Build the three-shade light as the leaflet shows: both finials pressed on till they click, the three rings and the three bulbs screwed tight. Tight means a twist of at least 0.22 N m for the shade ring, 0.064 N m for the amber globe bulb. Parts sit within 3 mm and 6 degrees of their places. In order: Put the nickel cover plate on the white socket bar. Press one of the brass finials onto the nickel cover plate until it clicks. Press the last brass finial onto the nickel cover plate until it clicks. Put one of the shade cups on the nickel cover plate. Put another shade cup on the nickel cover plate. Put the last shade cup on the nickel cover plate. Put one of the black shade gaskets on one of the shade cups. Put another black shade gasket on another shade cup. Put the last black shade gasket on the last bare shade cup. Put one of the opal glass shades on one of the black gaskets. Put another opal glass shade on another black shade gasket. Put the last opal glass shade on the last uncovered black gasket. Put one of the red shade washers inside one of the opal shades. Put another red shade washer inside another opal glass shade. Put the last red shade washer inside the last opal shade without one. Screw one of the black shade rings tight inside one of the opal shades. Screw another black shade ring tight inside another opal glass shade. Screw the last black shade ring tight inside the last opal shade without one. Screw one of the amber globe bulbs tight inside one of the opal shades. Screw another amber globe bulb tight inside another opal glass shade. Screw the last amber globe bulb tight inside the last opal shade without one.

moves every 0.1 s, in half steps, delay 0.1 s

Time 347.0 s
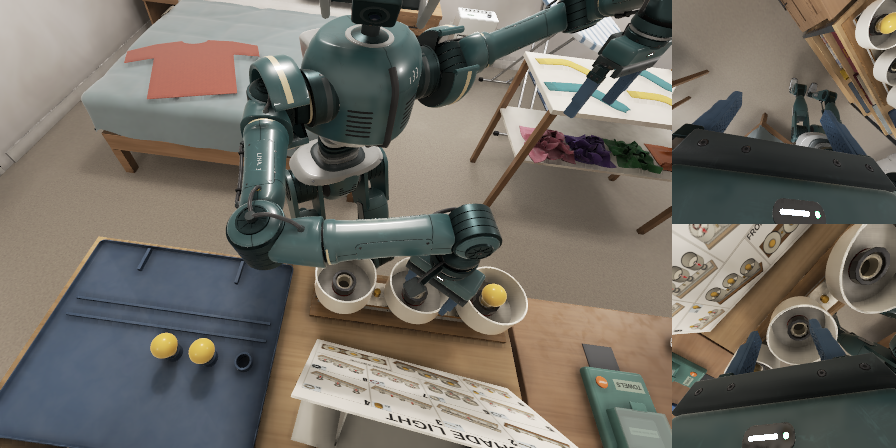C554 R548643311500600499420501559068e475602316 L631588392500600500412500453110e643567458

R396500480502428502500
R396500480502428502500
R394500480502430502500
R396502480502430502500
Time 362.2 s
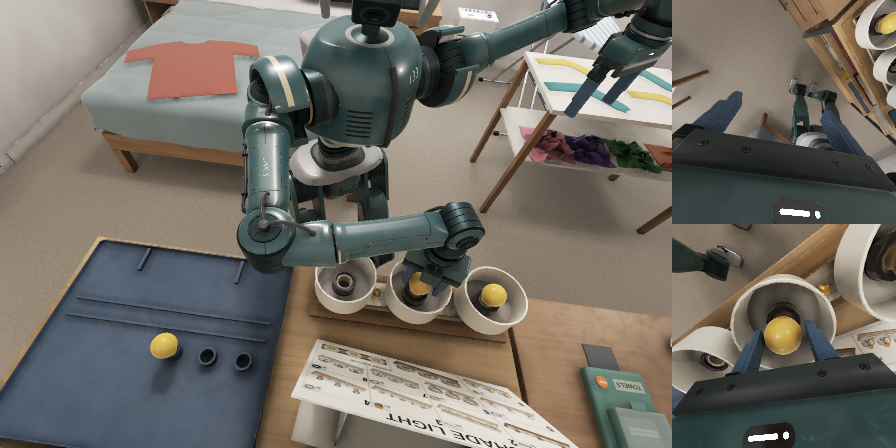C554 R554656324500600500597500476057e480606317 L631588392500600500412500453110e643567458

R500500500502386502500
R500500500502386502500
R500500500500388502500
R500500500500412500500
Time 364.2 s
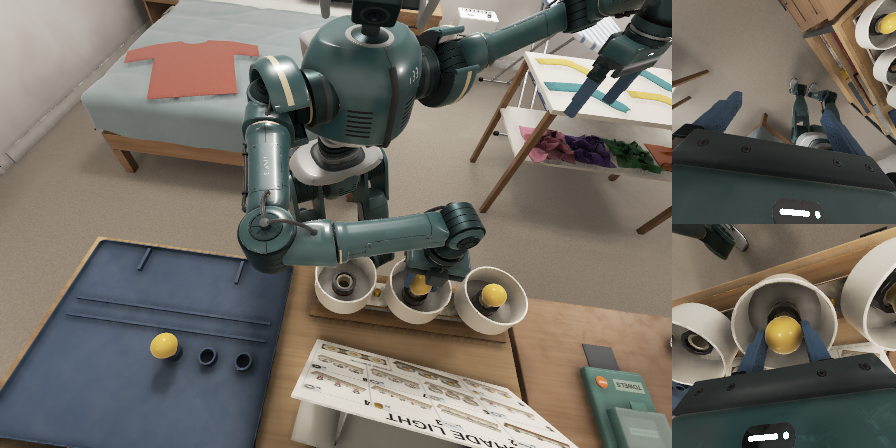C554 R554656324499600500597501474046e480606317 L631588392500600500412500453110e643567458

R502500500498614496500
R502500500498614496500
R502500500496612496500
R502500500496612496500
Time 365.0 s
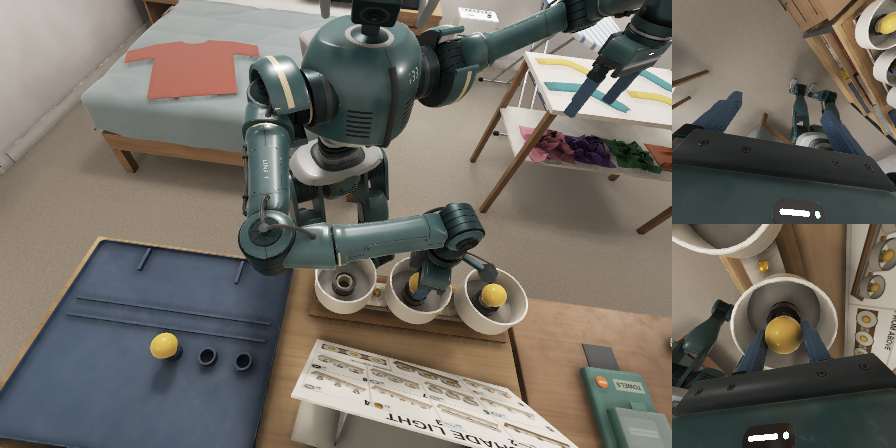C554 R554656324500600501463501407046e480609317 L631587392500600500412500453110e643567458

R502500498496614500500e500500500
R502500498496614500500
R502500498498614500500
R502500498498614500500
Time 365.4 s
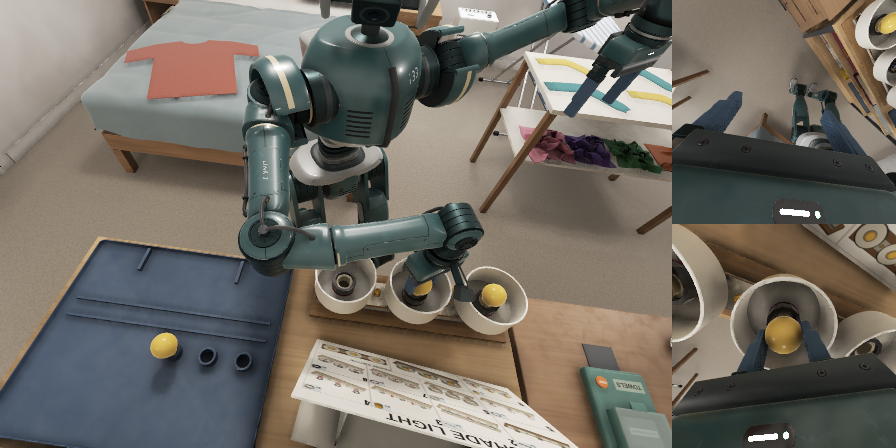C554 R554656324500600500406500465046e480610317 L631587392500600500412500453110e643567458

R502500498498612498500
R502500498498612498500
R502500498498614498500
R502500498498606498500
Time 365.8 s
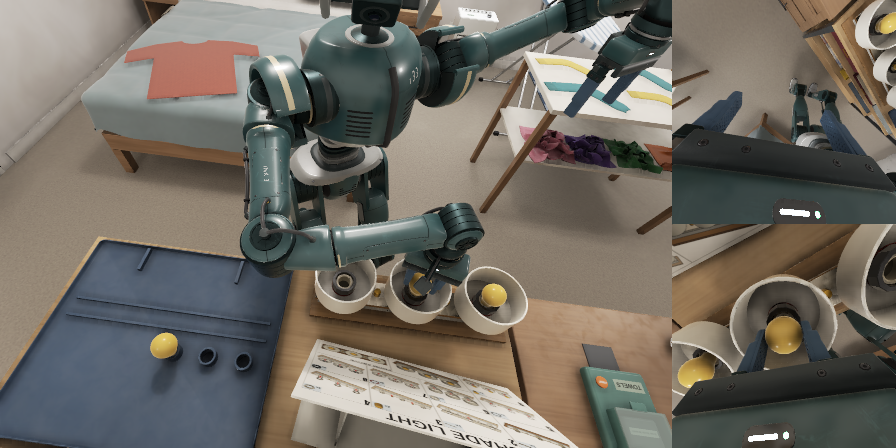C554 R554657324500600500411500546046e480611318 L631588392500600500412500453110e643567458

R502500498498566498500
R502500498498526498500
hold
hold
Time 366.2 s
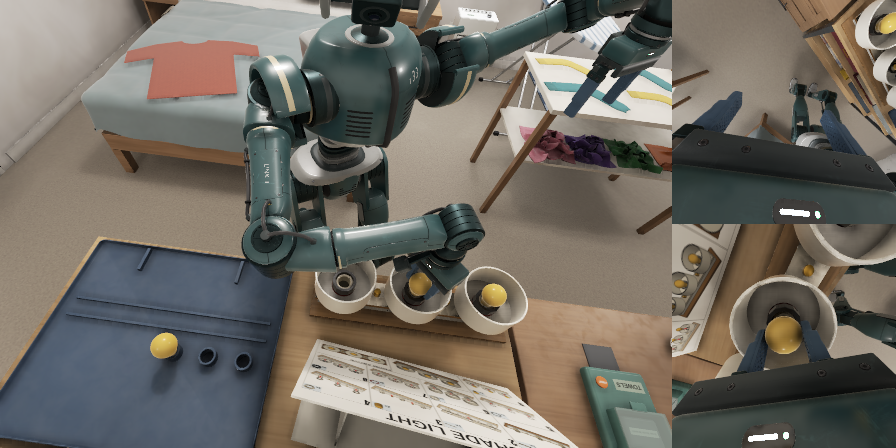C554 R554657324500600501445499583046e481613318 L631587392500600500412500453110e643567458

R502500498498498498514
R502500498498498498510
hold
hold
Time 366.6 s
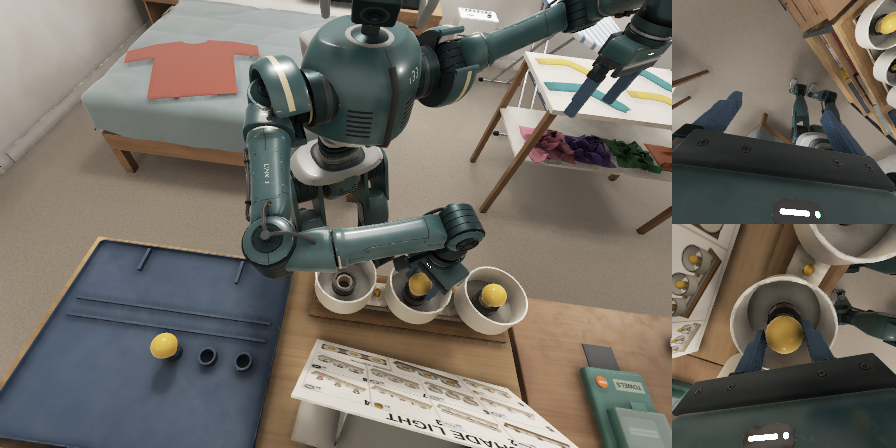C554 R554657324500600501445500584055e481613318 L631588392500600500412500453110e643567458

R498500500498492500500
R498500500500454500500
R500500500500412502500
R500500500500390502500
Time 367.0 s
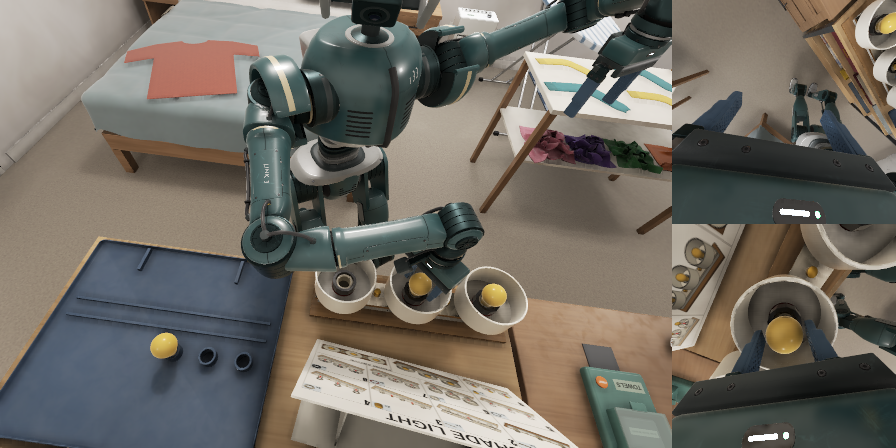C554 R554657324500600500427500569056e480612318 L631588392500600500412500453110e643567458

R500500502502386502500
R500500500502386502500
R500500498502388502500
R500500500500388502500
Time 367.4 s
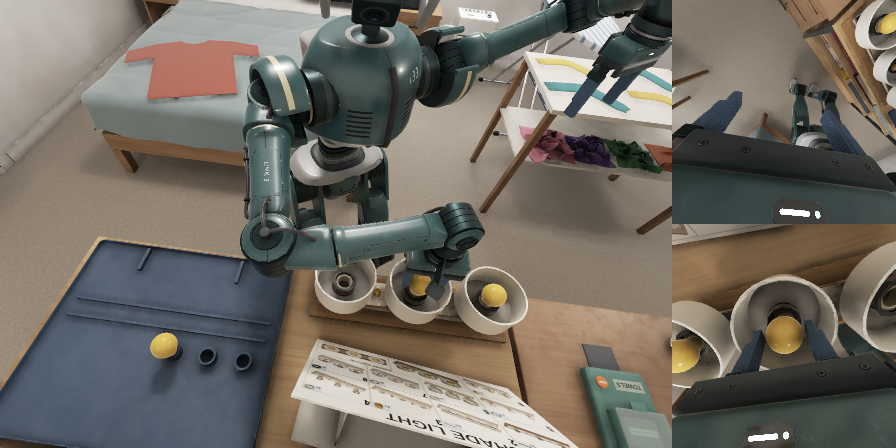C554 R554657324500600500400500503056e480610318 L631588392500600500412500453110e643567458

R500500500500386500500
R500500500502386500500
R498500500502386502500
R500500500502386502500
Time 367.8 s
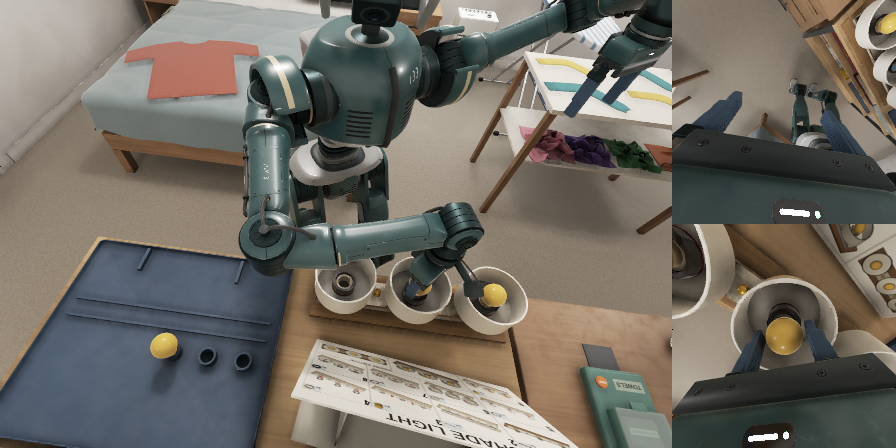C554 R554657324500600500431500428056e480609317 L631588392500600500412500453110e643567458

R500500500502388502500
R500500500500388502500
R500500500500386500500
R500500500502386500500
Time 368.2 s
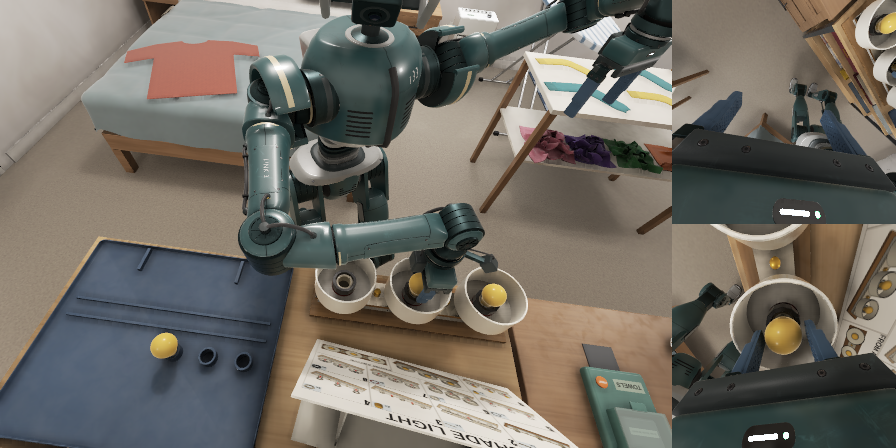C554 R554657324500600499518499402056e480607317 L631588392500600500412500453110e643567458

R500500500502388502500
R500500500500388502500
R500500500500386502500
R500500500502386502500
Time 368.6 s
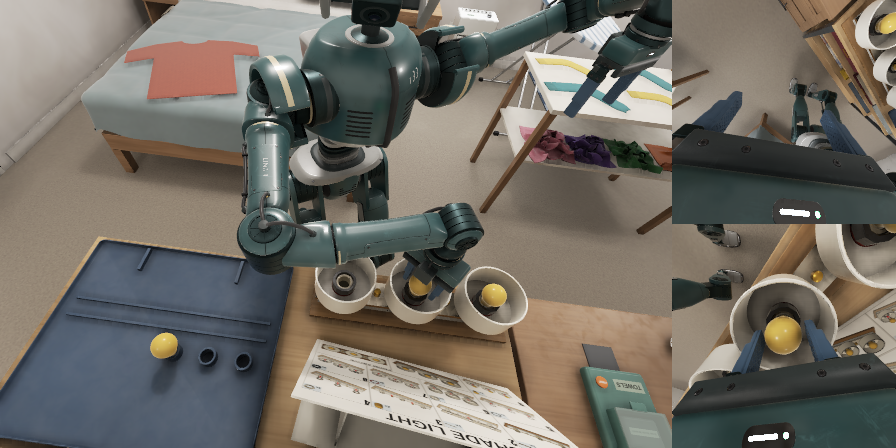C554 R554657324500600499579500439056e480606317 L631588392500600500412500453110e643567458

R500500500502386502500
R500500500502386502500
R500500500502388502500
R500500500500388502500
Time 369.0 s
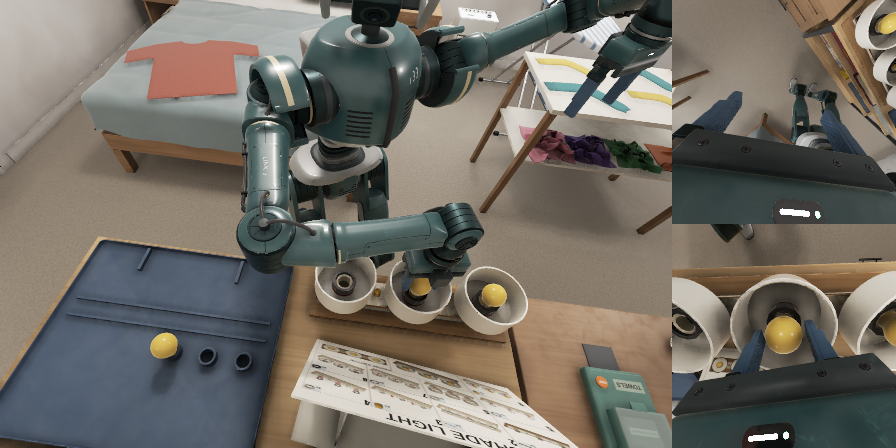C554 R554657324500600500598500518056e480605317 L631588392500600500412500453110e643567458

R500500500500394502500
R500500500500432500500
hold
hold
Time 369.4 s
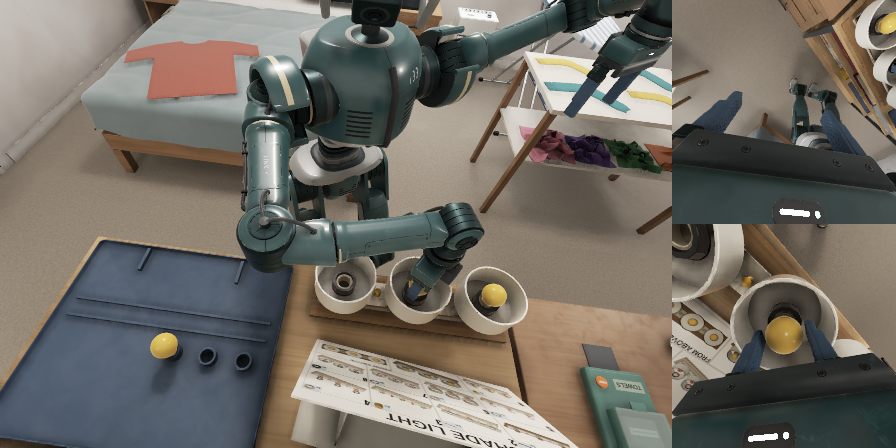C554 R554657324500600499563500577056e480605317 L631588392500600500412500453110e643567458

hold
R500500500500500500486
hold
hold
hold
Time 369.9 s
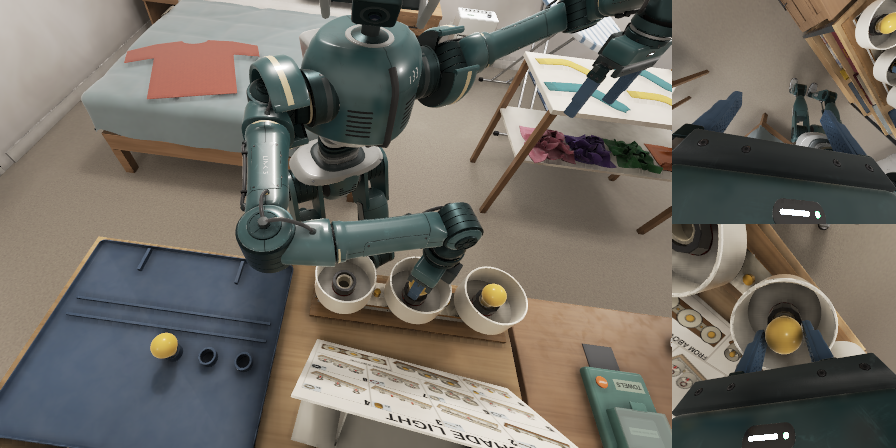C554 R554657324500600499562500578047e479605317 L631588392500600500412500453110e643567458

hold
R500500500500500500494
R500500500500526500500
R500500500500570500500
R500500500500600500500
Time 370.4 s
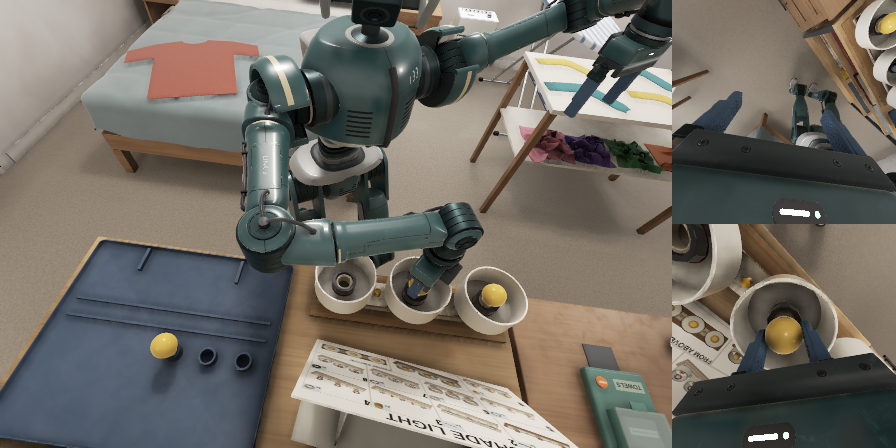C554 R554657324500600499573500569046e480605317 L631588392500600500412500453110e643567458

R500500500500612498500
R500500500498614498500
R500500500498612498500
R502500500498612498500e500500500
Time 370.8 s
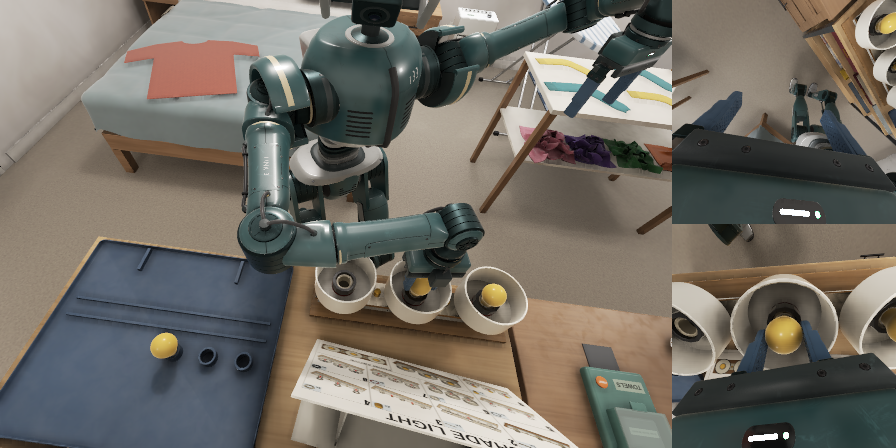C554 R554657324499600500600501494046e480606317 L631588392500600500412500453110e643567458

R502500500498614498500
R502500500498614496500
R502500500498614496500
R502500500496614496500
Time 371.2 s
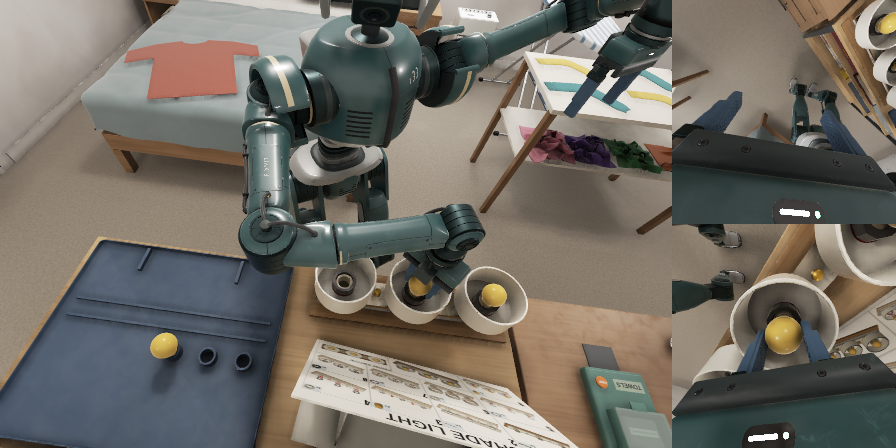C554 R554657324499600501562501422046e480606317 L631588392500600500412500453110e643567458

R502500500496612496500
R502500500496612496500
R502500500496614498500
R502500500496614498500
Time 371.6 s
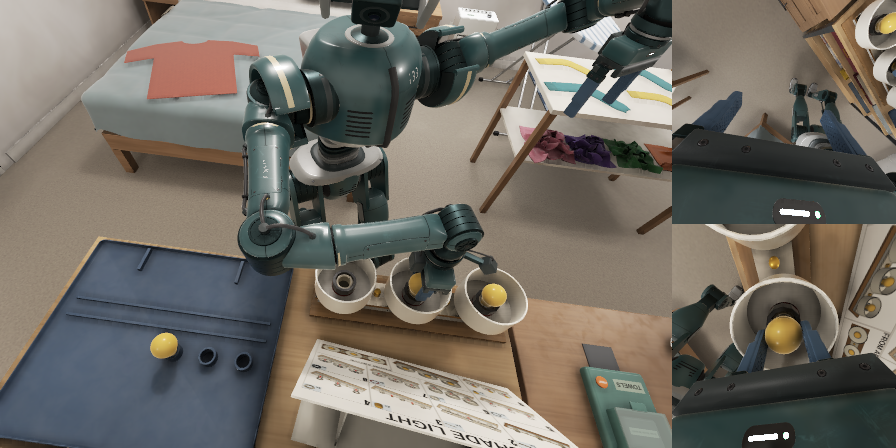C554 R554657324500600501484501401046e480608317 L631588392500600500412500453110e643567458

R502500498496612498500
R502500498496612498500
R502500498498614500500
R502500498498614500500
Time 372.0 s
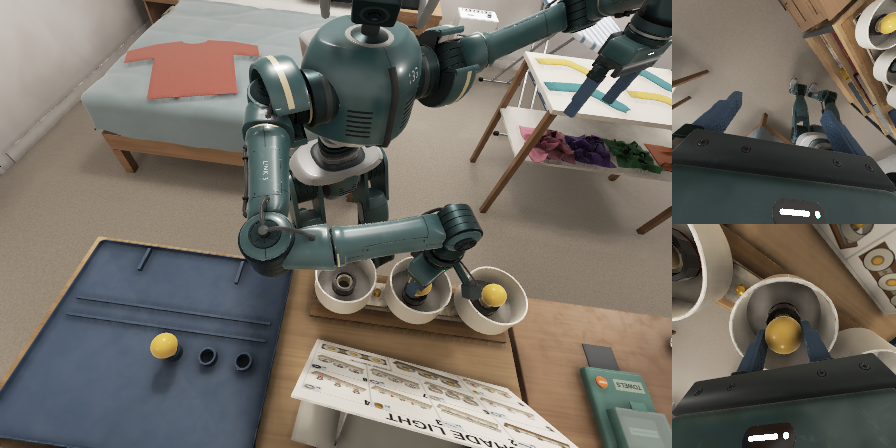C554 R554657324500600500416500446046e480610317 L631587392500600500412500453110e643567458

R502500498498614500500e500500500
R502500498496614498500
R502500498496614498500
R502500500498612498500
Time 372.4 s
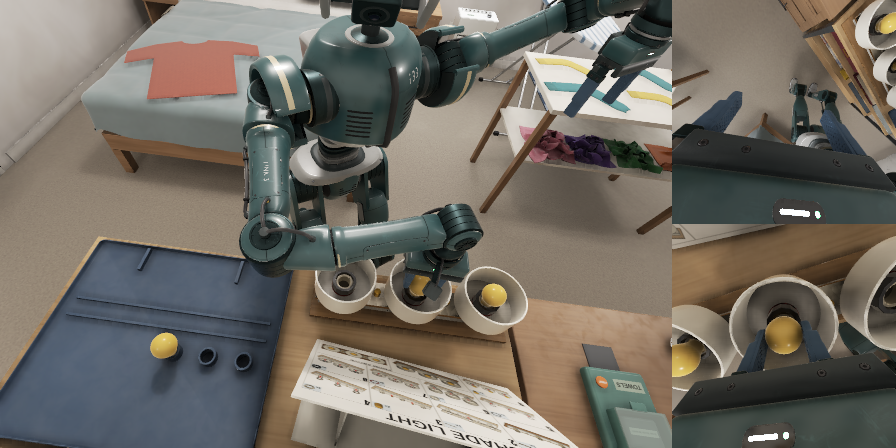C554 R554657324500600500404500527046e480611317 L631588392500600500412500453110e643567458

R502500500498612498500
R502500500498588498500
R502498500498544498500
hold
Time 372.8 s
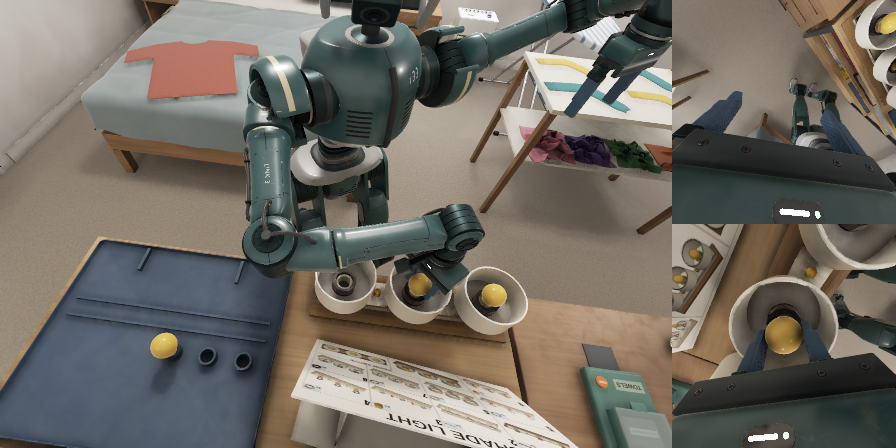C554 R554657324499600500443499582046e481613318 L631588392500600500412500453110e643567458

hold
R502498500500500498515
R502498500500500498510
hold
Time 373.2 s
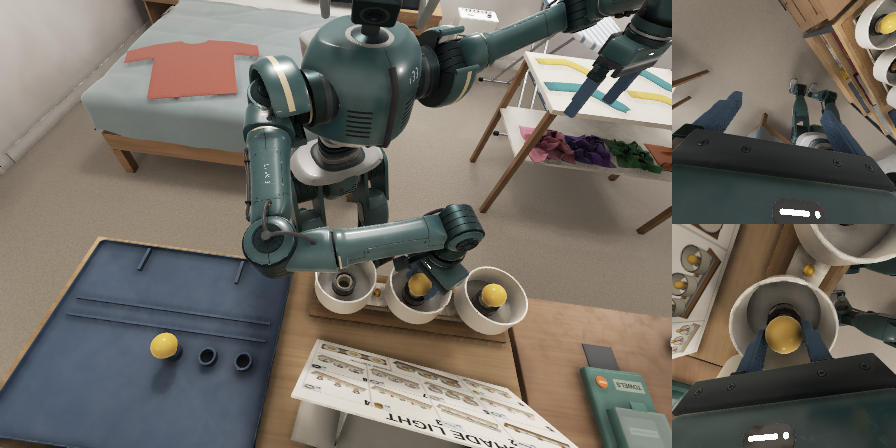C554 R554657324500600500445499584052e481613318 L631588392500600500412500453110e643567458

hold
R498502498498492500500
R498502498500454500500
R500500500502412500500
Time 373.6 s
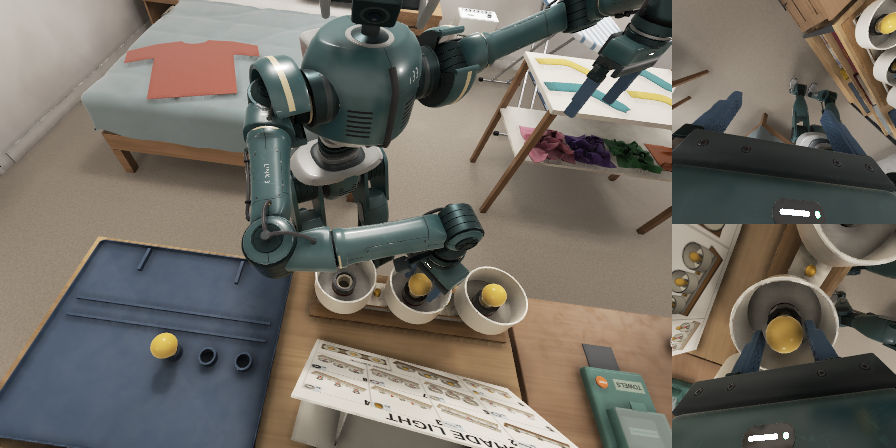C554 R554657324500600500440500580056e481613318 L631588392500600500412500453110e643567458

R500500500502390502500
R500500500500386502500
R500500500500386502500
R500500500502388502500
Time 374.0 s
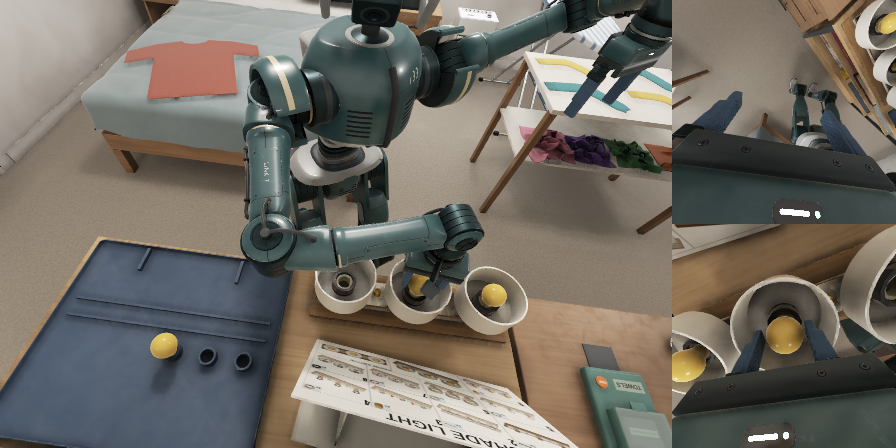C554 R554657324500600500400500502056e480610318 L631588392500600500412500453110e643567458

R500500500502388500500
R500500500502386500500
R498500500500386502500
R500500500500386502500
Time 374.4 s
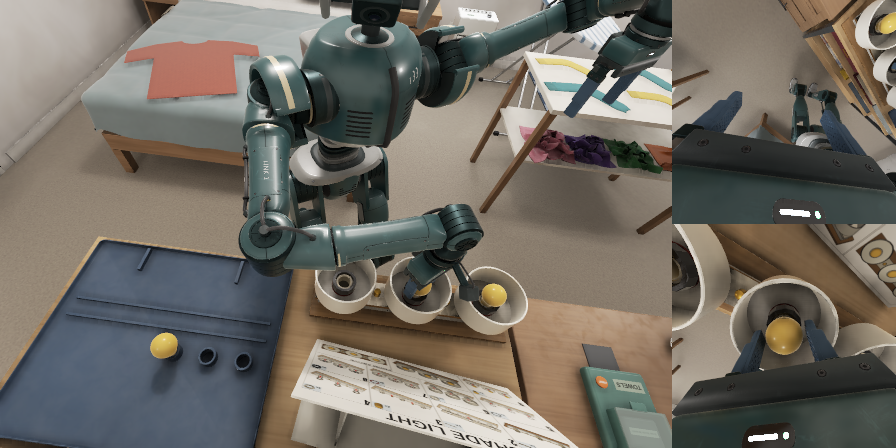C554 R554657324500600500424500435056e480609317 L631588392500600500412500453110e643567458

R500500500502386502500
R500500500502388502500
R500500500502388500500
R500500500502386500500
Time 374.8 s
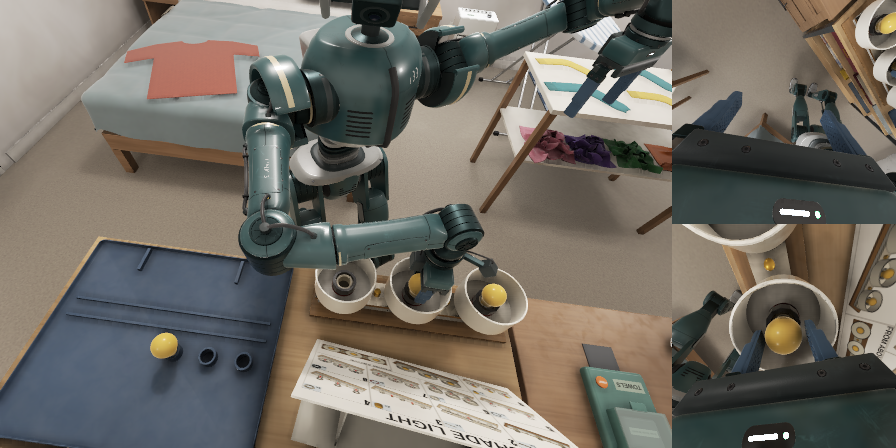C554 R554657324500600500497500400056e480608317 L631588392500600500412500453110e643567458

R500500500500386502500
R500500500500388502500
R500498500502388502500
R500498500502386502500
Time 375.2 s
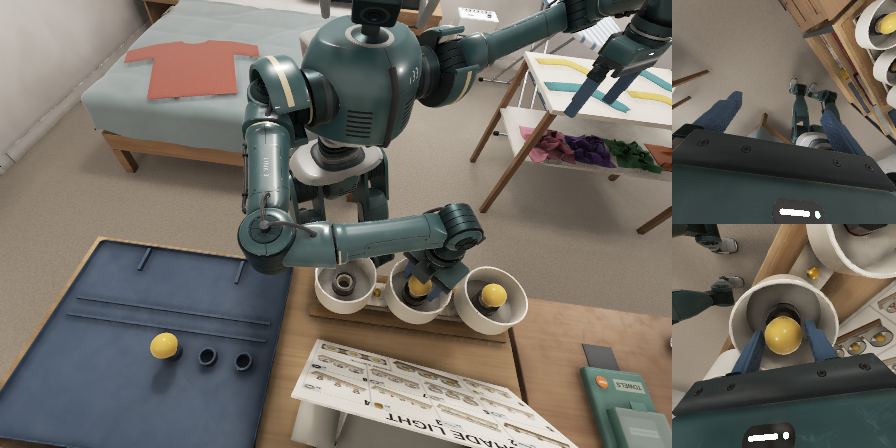C554 R554657324500600499572500431056e480607317 L631588392500600500412500453110e643567458

R500500500502386502500
R500502500502386502500
R500500500502386502500
R500500500500388500500
